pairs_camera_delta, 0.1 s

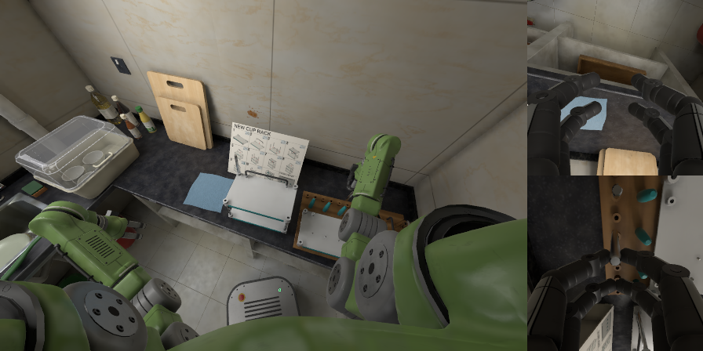R 407 48 799, 0 58 81, -28 78 -56, 7, tips 18 -11 147, 18 12 147, -18 7 144, -18 -6 144. L -487 207 659, 2 39 92, -99 -9 6, 32, tips 18 24 147, 18 -24 147, -18 -23 147, -18 24 146. Base. Camera 872, 0 -58 -81

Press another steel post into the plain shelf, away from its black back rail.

R: position x=-46 y=-37 z=-18 rotation rx=-0.2 ry=+0.0 rz=+0.0 grip=-7 thumb thumb_x=+0 thumb_y=+8 thumb_z=-3 index index_x=+0 index_y=-12 index_z=-5 middle middle_x=+0 middle_y=-3 middle_z=-1 ring ring_x=+0 ring_y=+3 ring_z=-1 | L: position x=+0 y=+0 z=+0 rotation rx=+0.0 ry=+0.1 rz=+0.0 grip=-1 index index_x=+0 index_y=+0 index_z=+0 middle middle_x=+0 middle_y=+0 middle_z=+0 ring ring_x=+0 ring_y=+0 ring_z=+0 | base forward=+0 left=+0 turn_left=+0.0
